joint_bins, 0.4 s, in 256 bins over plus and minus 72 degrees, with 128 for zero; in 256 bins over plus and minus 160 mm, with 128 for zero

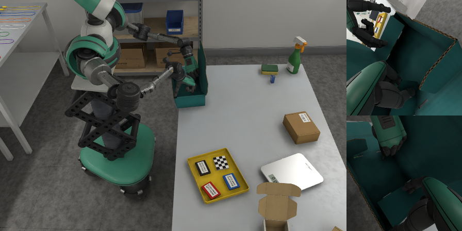R joints 88 50 -94 112 68 -57 35, 464 -85 838, -20 -5 -98, 81 56 -19, 87, tips 15 -4 125, 24 97 126, 6 99 125, -10 40 66, -21 39 60. L joints 39 37 -41 99 65 -62 -60, 521 94 785, 35 2 -94, -3 100 1, 0, tips 26 -41 123, 17 -48 123, 6 -45 62, -10 -43 56, -22 -42 50. Torso joints 226. Base. Camera 534 -1372 1917, -8 71 -70, 100 5 -6

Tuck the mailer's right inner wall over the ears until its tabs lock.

127 127 128 134 114 120 152 255 128 125 127 128 131 127 128 133 128 128 128 128 128 128 128 128 128 128 128 128 128 128 0 128 128 128 128 128 128 128 128 128 128 128 128 128 128 128 128 128 128 128
